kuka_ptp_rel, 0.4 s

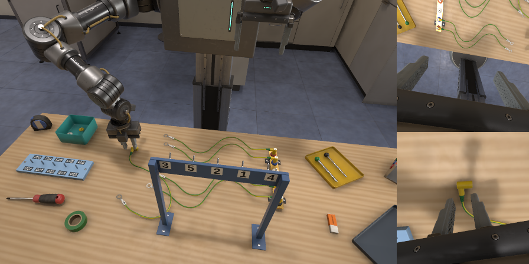R joints 83 34 -116 108 -65 -10 -30, 429 -254 47, -8 -1 -100, -20 98 0, 27. L joints 142 30 -100 134 -68 43 -161, 346 175 454, 0 0 -100, 0 -100 0, 110. Torso joints 861. Camera 987 129 736, -70 -13 -70, -19 98 0

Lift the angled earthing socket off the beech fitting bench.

R: PTP_REL {A1 -3.72, A2 -0.70, A3 -0.11, A4 -5.05, A5 2.36, A6 -0.53, A7 3.03}
R: GRIP(25.1)
L: PTP_REL {A1 0.00, A2 0.02, A3 0.02, A4 0.07, A5 0.03, A6 -0.02, A7 0.07}
